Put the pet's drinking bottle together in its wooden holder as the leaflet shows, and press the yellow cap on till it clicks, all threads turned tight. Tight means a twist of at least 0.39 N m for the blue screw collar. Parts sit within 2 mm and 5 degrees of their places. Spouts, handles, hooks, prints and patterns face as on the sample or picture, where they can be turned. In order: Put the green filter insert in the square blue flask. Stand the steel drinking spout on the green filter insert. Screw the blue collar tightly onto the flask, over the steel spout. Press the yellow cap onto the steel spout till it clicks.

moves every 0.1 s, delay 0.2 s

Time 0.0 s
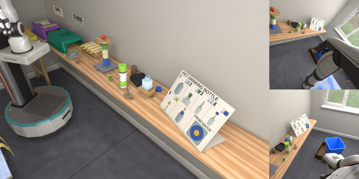C537 R313594509500600500596500473136t521485675i530648677m506649678r482650673l460647646e265541614

hold
B501499500
B504496501
R500500500 B508493502
B513489503
B517485504
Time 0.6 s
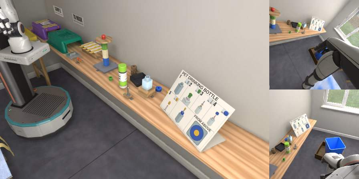C537 R314593507500600500596500473136t521484675i530648677m506649678r482650673l460647646e266541613

B522481505
B525479506
B529476507
B532473508
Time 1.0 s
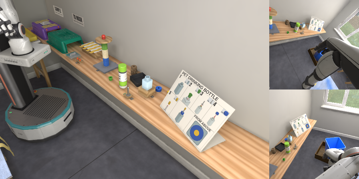C537 R322594498500600500597500474136t521484675i530648677m506649678r482650673l460647646e273541603

B536469508
B539466509
B542464510
B544462510
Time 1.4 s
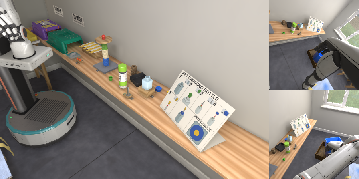C537 R336593483500600500597500477136t521484675i530648677m506649678r482650673l460647646e284541587

B547460511
B551457512
B552457512
B554455512
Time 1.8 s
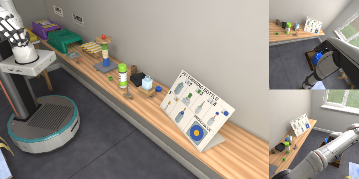C537 R356594464500600500598500480136t521484675i530648677m506649678r482650673l460647646e300541566

B554454513
B556452513
B557452514
B558451514
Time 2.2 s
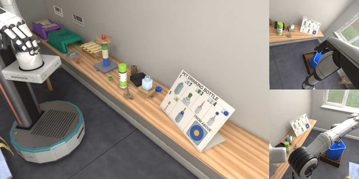C537 R379594443500600500599500484136t521484675i530648677m506649678r482650673l460647646e320541542

B557451513
B556452513
B556453513
B555454513
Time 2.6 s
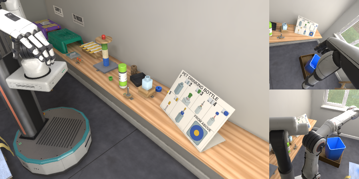C537 R408594418500600500599500488136t521484675i530648677m506649678r482650673l460647646e341541518

R500499501 B555454513
B553455512
B551457512
B548459512
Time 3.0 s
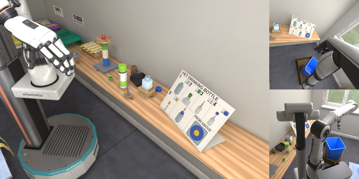C537 R429594402500600500600500492136t521484675i530648677m506649678r482650673l460647646e362541496

B546460511
B543463510
B541466509
B537469509
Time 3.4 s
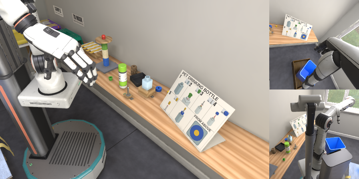C537 R451594385500600500600500495136t521484675i530648677m506649678r482650673l460647646e381541478

B534471508
B530474507
B526477506
B523480506
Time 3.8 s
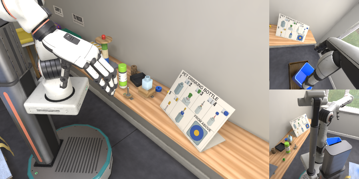C537 R469594373500600500600500498136t521484675i530648677m506649678r482650673l460647646e395541465

B519484505
B515488503
B510491502
B506495501
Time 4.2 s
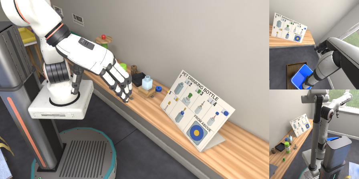C537 R477594368500600500600500499136t521484675i530648677m506649678r482650673l460647646e404541458

hold
hold
hold
hold
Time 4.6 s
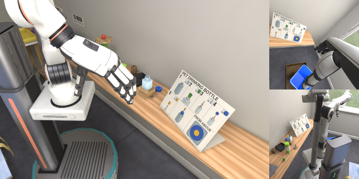C537 R479594367500600500600500499136t521484675i530648677m506649678r482650673l460647646e405541456

hold
R500501501
R500505501e500505500
R500512500e500513500
R500520500e500519500
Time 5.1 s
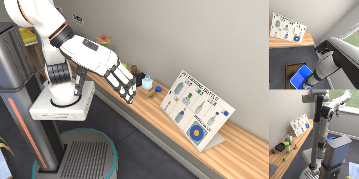C537 R479594367500600500600500499136t521484675i530648677m506649678r482650673l460647646e405542457

R500525500e500521500
R500524501e500521501
R500521501e500521500
R500520501e500521500
